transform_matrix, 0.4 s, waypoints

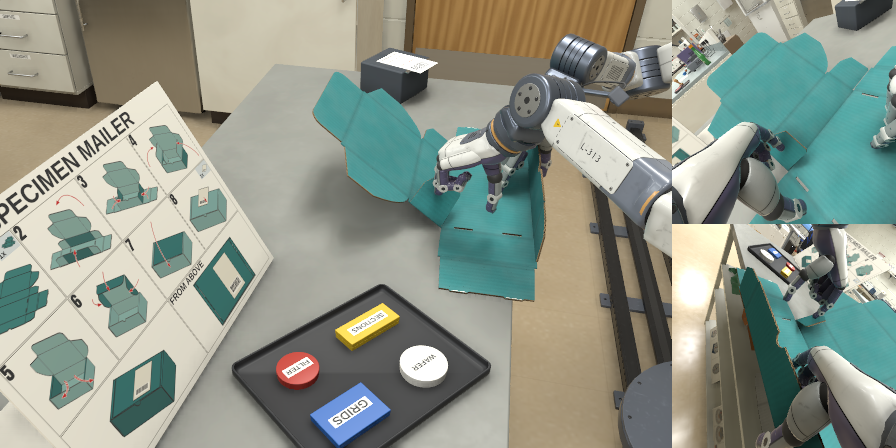R 524 -2 792, 3 3 -100, 62 78 4, 65, tips 17 -8 122, 15 101 125, 6 44 75, -10 40 66, -21 39 60. L 609 162 841, -3 -9 -100, -96 29 0, 49, tips 15 -3 125, 16 -90 126, 6 -44 74, -10 -40 66, -21 -39 60. Base. Camera 563 1031 1374, 23 -79 -57, -96 -28 0
right matrix: -0.780 0.625 0.030 0.524 0.626 0.780 0.029 -0.002 -0.005 0.041 -0.999 0.792; gripper: 0.065; thumb: 0.017 -0.008 0.122; index: 0.015 0.101 0.125; middle: 0.006 0.044 0.075; ring: -0.010 0.040 0.066; little: -0.021 0.039 0.060
left matrix: -0.289 -0.957 -0.027 0.609 -0.953 0.290 -0.090 0.162 0.094 0.000 -0.996 0.841; gripper: 0.049; thumb: 0.015 -0.003 0.125; index: 0.016 -0.090 0.126; middle: 0.006 -0.044 0.074; ring: -0.010 -0.040 0.066; little: -0.021 -0.039 0.060
base: 0.000 0.000 0.000

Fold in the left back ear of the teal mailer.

right matrix: -0.781 0.625 0.001 0.523 0.625 0.781 -0.001 -0.004 -0.001 0.000 -1.000 0.782; gripper: 0.050; thumb: 0.017 -0.008 0.123; index: 0.017 0.091 0.127; middle: 0.006 0.043 0.075; little: -0.021 0.038 0.060
left matrix: -0.233 -0.972 0.000 0.612 -0.972 0.233 -0.008 0.153 0.008 -0.002 -1.000 0.857; gripper: 0.050; thumb: 0.015 -0.002 0.124; index: 0.016 -0.094 0.125; middle: 0.006 -0.044 0.075
